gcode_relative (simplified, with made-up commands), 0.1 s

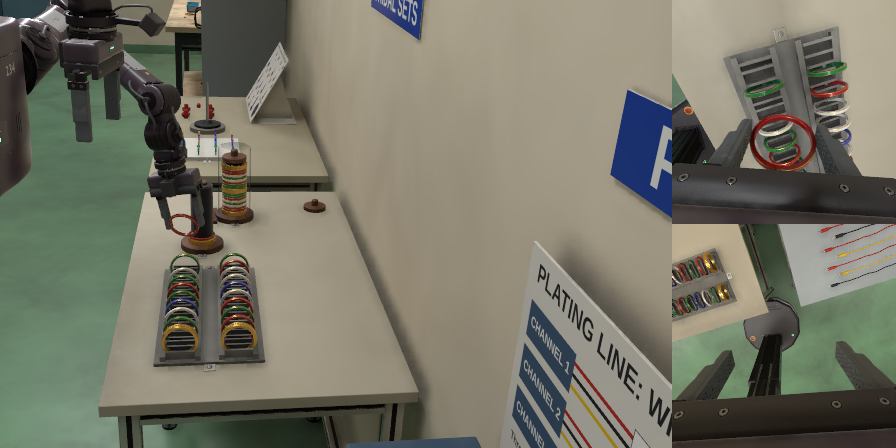R 348 -141 548, 0 0 -100, 0 -100 0, 110. L 327 412 160, 21 -3 -98, 97 -13 21, 68. Base. Camera 737 -1193 858, -4 92 -39, 100 6 5

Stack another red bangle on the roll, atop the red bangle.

T2 G91 G1 X-0.3 Y9.3 Z7.7 A3.2 B-1.5 C-2.3 S60.1
